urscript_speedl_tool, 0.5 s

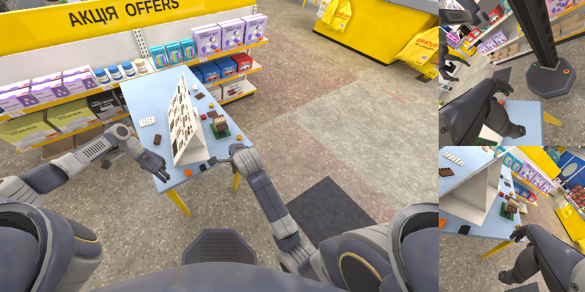R 60 602 324, -1 100 0, -4 0 100, 75, tips 15 2 124, 24 92 125, 6 92 125, -10 40 66, -21 39 60. L -275 661 289, 0 100 0, -88 0 47, 78, tips 15 0 124, 23 -94 125, 6 -93 126, -10 -40 66, -22 -39 59. Base. Head 0 56. Camera 1513, 0 83 56, 100 0 0

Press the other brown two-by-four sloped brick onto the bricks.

speedl(in_tool([0.000, 0.000, 0.000, 0.00, 0.00, 0.00]), a=5) # right
rq_move(55) # right
set_thumb([0.000, 0.000, 0.000]) # right
set_index([0.000, 0.000, 0.000]) # right
set_middle([0.000, 0.000, 0.000]) # right
set_ring([0.000, 0.000, 0.000]) # right
set_little([0.000, 0.000, 0.000]) # right
speedl(in_tool([0.000, 0.000, 0.000, 0.00, 0.00, 0.00]), a=5) # left
rq_move(47) # left
set_thumb([0.000, 0.000, 0.000]) # left
set_index([0.000, 0.000, 0.000]) # left
set_middle([0.000, 0.000, 0.000]) # left
set_ring([0.000, 0.000, 0.000]) # left
set_little([0.000, 0.000, 0.000]) # left
set_base([0.003, 0.298, -0.488])
set_head([0.00, 0.00])
